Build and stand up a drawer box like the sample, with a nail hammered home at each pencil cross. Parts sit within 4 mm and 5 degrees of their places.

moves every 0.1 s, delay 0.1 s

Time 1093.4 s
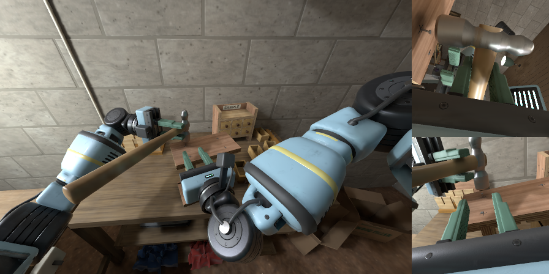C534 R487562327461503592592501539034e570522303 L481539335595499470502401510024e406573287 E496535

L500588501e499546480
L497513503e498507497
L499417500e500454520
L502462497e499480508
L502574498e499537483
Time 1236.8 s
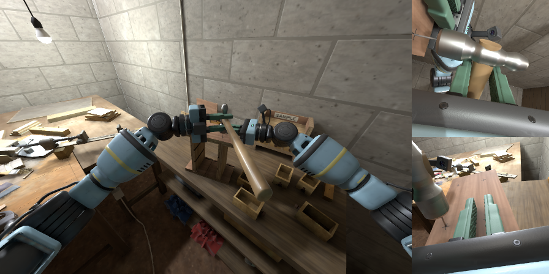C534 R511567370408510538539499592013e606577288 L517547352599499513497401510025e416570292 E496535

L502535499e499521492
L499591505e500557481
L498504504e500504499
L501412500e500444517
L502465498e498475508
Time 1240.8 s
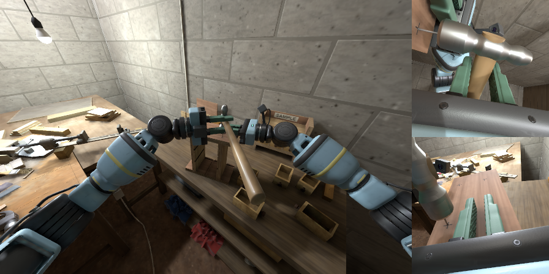C534 R511568370408510538539499592013e606577288 L517547350599498513497400509024e415571292 E496535

L502547500
L500587504e502555481
L499492503e498494502
L500416499e496442519
L501475498e498483505
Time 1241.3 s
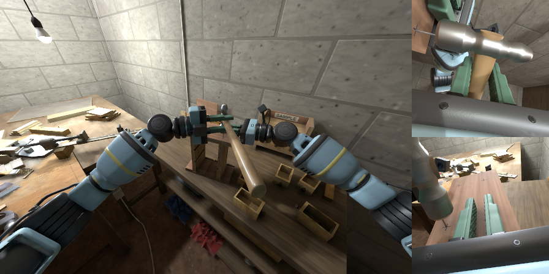C534 R510567370408510538539499592013e606577288 L517542350599498513497400509024e415569292 E496535

L501584503e502551482
L499560506e501539487
L499444502e499466511
L501427500
L502523499e499513495
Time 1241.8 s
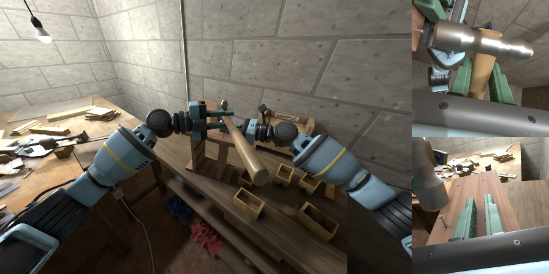C534 R510568370408510538539499592013e606577288 L517536350599498513497400508024e415568293 E496535

L500592504e502558480
L498517504e500512496
L500416500e498446517
L502456498e497470510
L501569501e501542485
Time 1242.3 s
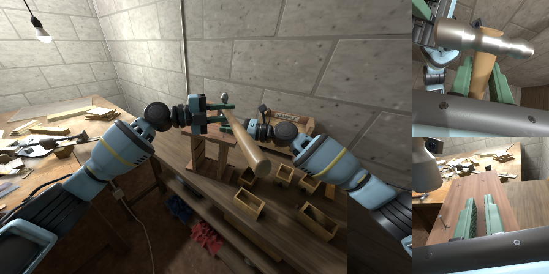C534 R510568370408510538539499592013e606577288 L517533350599499513497400508024e415568293 E496535

L499577505
L499467502
L501419499e497445518
L502496498e497494501
L500592504e501555480
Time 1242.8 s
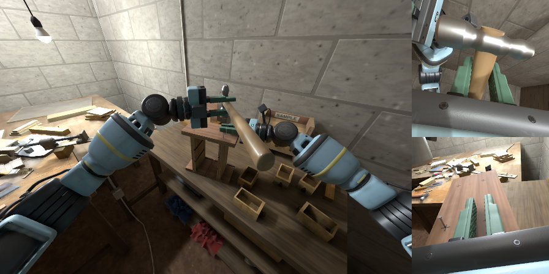C534 R510568370408510538539499592013e605578288 L517534350599499513498400508024e414571292 E496535

L498542505e501527491
L499424501e499453516
L502440500e497460513
L502548500e500529489
L499587505e502555481
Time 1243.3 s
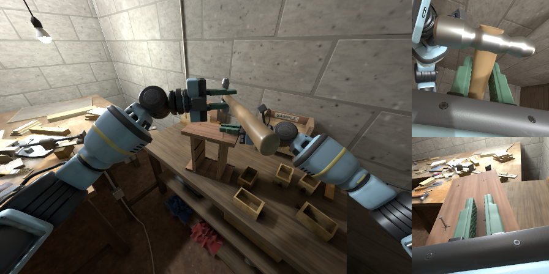C534 R510568371408510538539499592013e605578289 L517539350599500513499400508024e414575291 E496535

L498491503e500496502
L501415499e497442519
L502473498e498481506
L501582503e502550482
L498577506
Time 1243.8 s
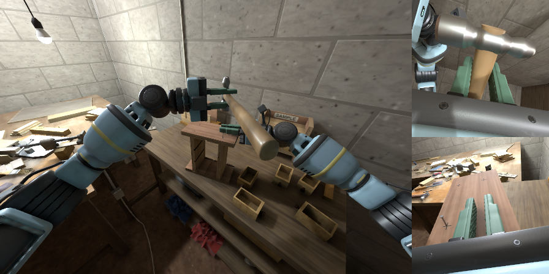C534 R510568371408510538539499592013e605578289 L517545350599501513500400508024e414579290 E496534

L499489502
L501464501
L502473499
hold
hold
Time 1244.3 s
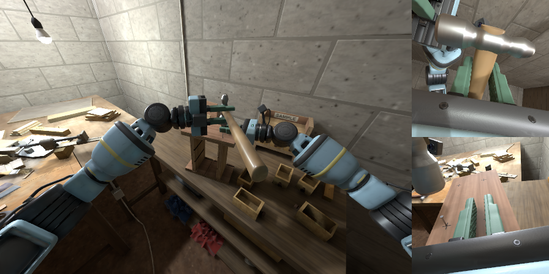C534 R510568370408510538539499592013e605577288 L517546350599500513498400509024e415576291 E496535

hold
hold
L501465495e494476506
L500445491499500499500
L500506494e491502496
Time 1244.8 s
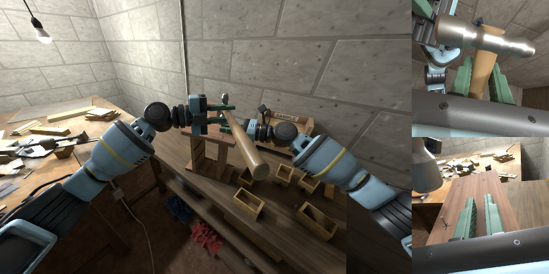C534 R510567370408510538539499592013e606577288 L517536348599498513497400509024e414567293 E496535

L500597501499499500500e497557479
L499568504e499542485
L500455501e503478510
L501417500e507455519
L502498499e506505499
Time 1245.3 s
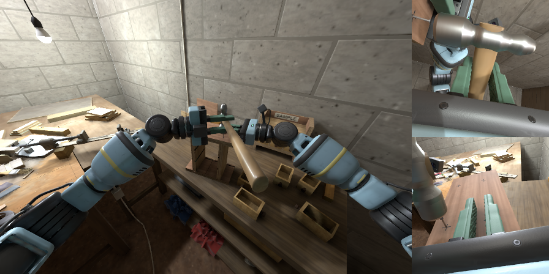C534 R510567370408510538539499592013e606577288 L517536347599499514498401510024e414570292 E496535

L500592504e505560477
L498549505e502533488
L499435501e500460516
L502425499498501501500e498449519
L502523500e499512495
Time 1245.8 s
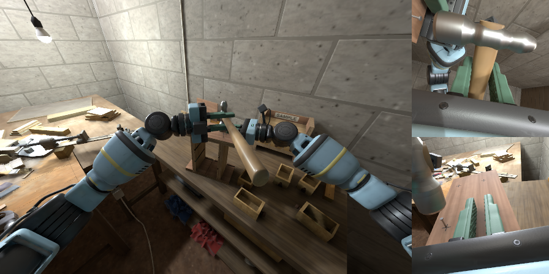C534 R510568370408510538539499592013e606577288 L517536347599498514497401509024e415571292 E496535

L499596505e502560477
L498528504e500519493
L500420500499500501500e499448519
L502439498e497459515
L501545500e500528489
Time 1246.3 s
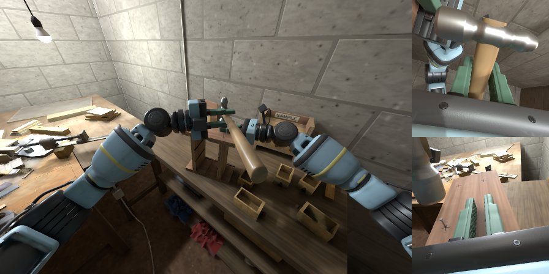C534 R510568370408510538539499592013e606577288 L517534348599499514497401510024e415570292 E496535

L499593505e502560477
L499502503e500503499
L502415500e498443521
L502456499e498470511
L500566501e500541483
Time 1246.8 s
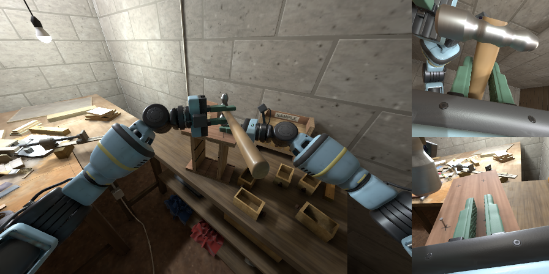C534 R510568370408510538539499592013e606577288 L517533347599499514498401510024e414571292 E496535

L498583505e501553480
L499480503e500489504
L502415500e497441522
L502474499e498482506
L500585502e501552479
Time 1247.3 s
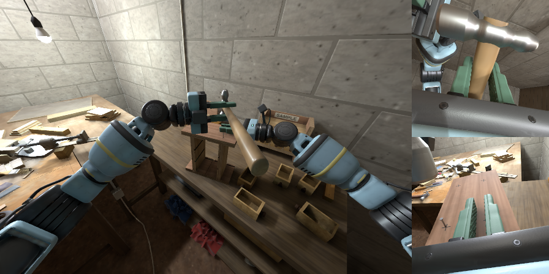C534 R510568371408510538539499592013e605578289 L517538348599501514499401510024e414572292 E496535

L498568505e501545483
L499456502e499474510
L502418500e496443521
L502499499e498498500
L499593503e502558477
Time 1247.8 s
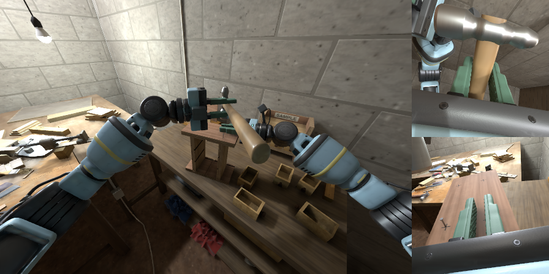C534 R510568370408510538539499592013e605577288 L517535347599500514498401510024e414574291 E496535

L498562504e502541484
L500475501e499485506
L503460499e496471512
L501479499e498485505
Le499498501
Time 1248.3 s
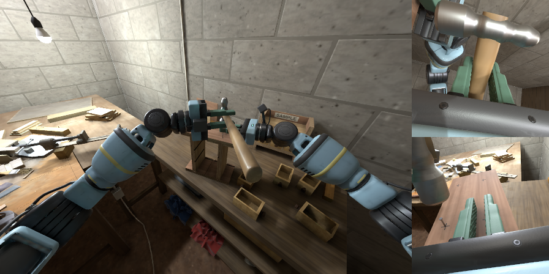C534 R510568370408510538539499592013e605577288 L518547347599499514498401511024e414578290 E496535

hold
hold
L501488501501500499500
L500479500502500500500
L497476498506498502500
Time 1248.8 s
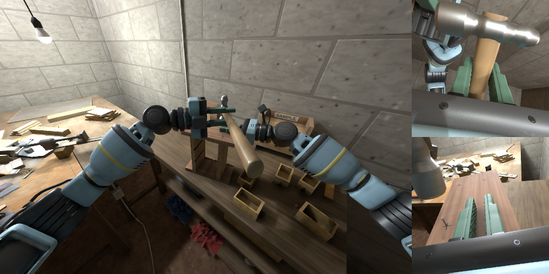C534 R510567370408510538539499592013e606577288 L517543347599499514497401510024e415576290 E496535

L494480496510497504500e487482502
L491488495513496506500
L490496495515496507500
L490501495516495507500
L490500494516495506500
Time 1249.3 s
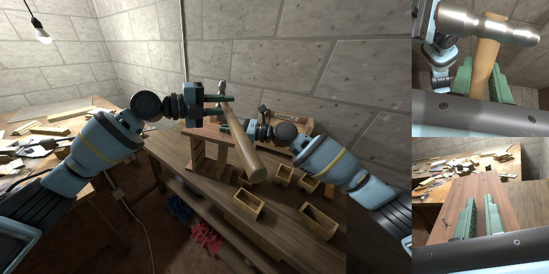C534 R510568370408510538539499592013e606577288 L513537345598505521508401489024e406569290 E496535

L490501494516495507500
L490501494516496507500
L490500495515496507500e482490494
L490500495515495507500
L490500495516495507500
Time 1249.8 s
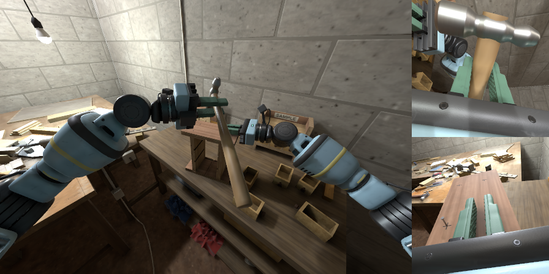C534 R510568370408510538539499592013e606577288 L508537341594510532523410462024e397565287 E496535

L490501494516495507500
L490500494516495507500
L490500495516495507500
L490500495515495507500
L489499495515495507500
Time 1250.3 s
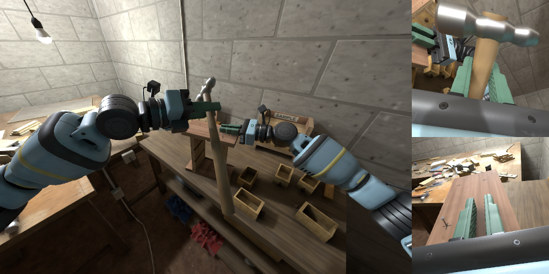C534 R510568370408510538539499592013e606577288 L501537337589511545540432438024e390563283 E496535

L489499494516495507500
L489500495516495507500
L490499495516496507500
L490499495516495507500
L490499494515495507500
